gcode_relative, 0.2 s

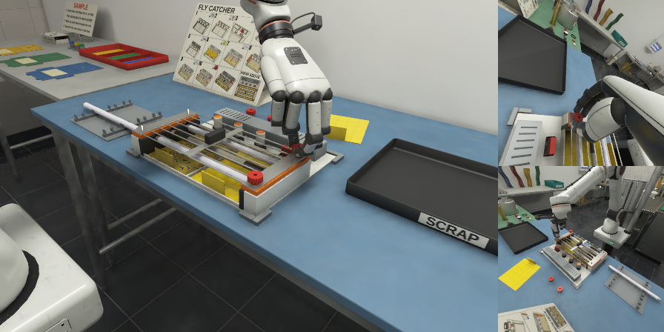R 590 -169 85, -1 0 -100, -43 -90 0, 17, tips 22 46 176, 33 85 177, 9 86 177, -14 59 81, -31 59 73. Base. Camera 69 -472 380, 67 55 -50, 64 -77 1

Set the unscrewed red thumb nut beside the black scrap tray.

G91 G1 X0.1 Y-0.4 Z0.1 A0.5 B0.3 C20.4 S2.4
M100 (little) -0.6 1.0 -0.4
